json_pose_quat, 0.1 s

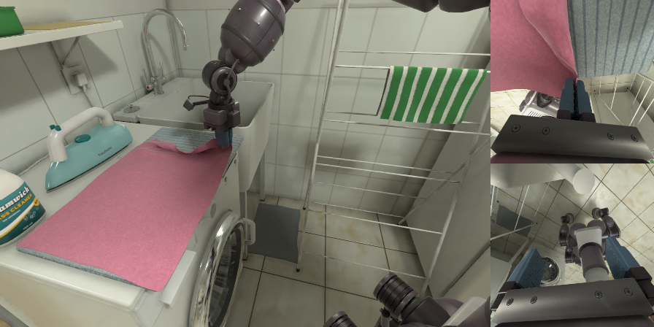R 453 73 1070, 0 0 -100, 0 -100 0, 94. L -219 654 923, -1 -1 -100, 89 46 -1, 3. Camera -451 108 1260, 39 72 -58, 87 -49 -2
{"right": {"position": [0.453, 0.073, 1.070], "rotation": [0.000, -1.000, 0.000, 0.000], "gripper": 0.094}, "left": {"position": [-0.219, 0.654, 0.923], "rotation": [0.002, -0.518, -0.855, 0.005], "gripper": 0.003}}

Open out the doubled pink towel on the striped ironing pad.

{"left": {"position": [-0.209, 0.656, 0.902], "rotation": [-0.001, -0.582, -0.813, 0.005], "gripper": 0.006}}
